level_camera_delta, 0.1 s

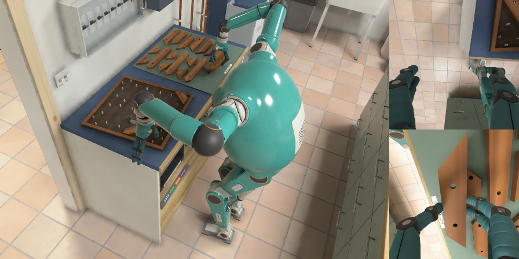R 215 1139 1691, -2 100 2, -83 -3 56, 38, tips 0 -28 145, 12 28 147, -12 28 147. L -124 985 856, 0 100 1, 43 -1 90, 126, tips 0 75 145, 12 -74 147, -12 -74 147. Base. Camera 1209, 4 71 70, 100 -6 0

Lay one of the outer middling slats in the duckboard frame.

R466500443499507502485t500520493i500484495m500485496 L500500500 B500500500
